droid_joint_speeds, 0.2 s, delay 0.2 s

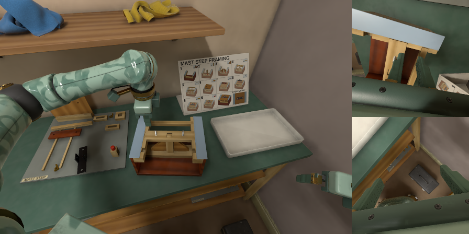R joints 25 60 -26 130 78 -104 79, 441 -311 142, 42 1 -91, 0 -100 -1, 110. L joints 74 50 -67 112 117 -125 33, 466 245 189, 6 4 -100, 92 37 7, 24. Torso joints 319. Base. Head 20 46. Camera 149 27 588, 65 24 -72, 34 -94 0

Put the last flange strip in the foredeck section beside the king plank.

[0.00, 0.00, 0.00, 0.00, 0.00, 0.00, 0.00, 0.00, -0.46, 0.55, 0.26, -0.06, -0.29, 0.49, -0.76, 0.78, 0.000, 0.000, 0.000, 0.00, 0.00, 0.00]
